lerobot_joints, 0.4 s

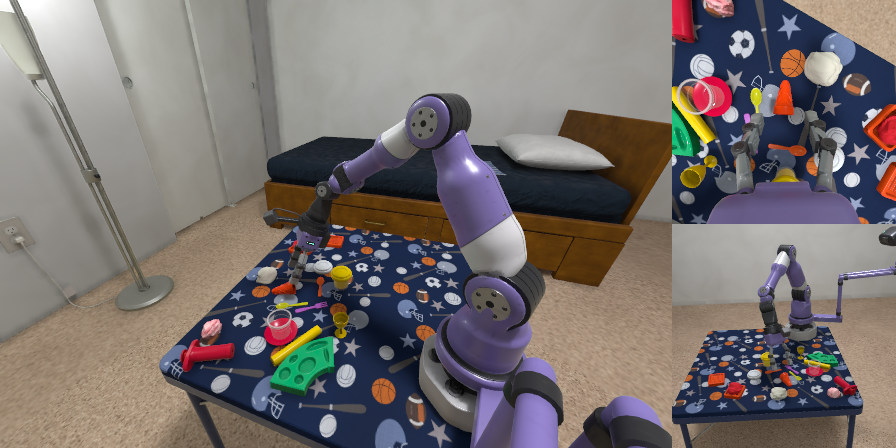R joints 17 28 104 -25 33 -45, 382 -16 554, 29 29 -91, 70 -72 0, 50. Camera 49 323 925, 47 -74 -47, -84 -54 0
{"j1.pos": 17.1, "j2.pos": 28.3, "j3.pos": 103.7, "j4.pos": -25.4, "j5.pos": 33.3, "j6.pos": -44.5, "grip.pos": 61}

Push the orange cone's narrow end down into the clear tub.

{"j1.pos": 16.3, "j2.pos": 28.6, "j3.pos": 105.7, "j4.pos": -23.3, "j5.pos": 30.0, "j6.pos": -42.8, "grip.pos": 61}
